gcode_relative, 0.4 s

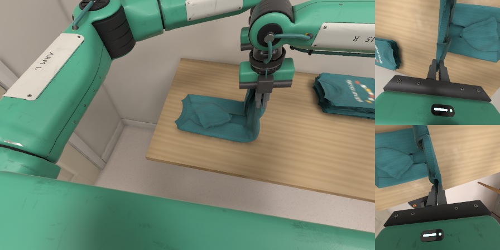R 474 -141 201, -2 -25 -97, -7 -96 26, 4. L 633 -147 203, -3 -26 -96, 7 96 -26, 7. Base. Camera 127 10 558, 56 9 -82, 15 -99 0

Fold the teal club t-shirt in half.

T1 G91 G1 X0.0 Y-12.4 Z-0.2 A0.0 B0.0 C0.0 S5.5
T2 G91 G1 X-0.4 Y-11.5 Z-0.4 A0.0 B0.0 C0.0 S5.9
M100 (base) 1.4 13.2 0.0
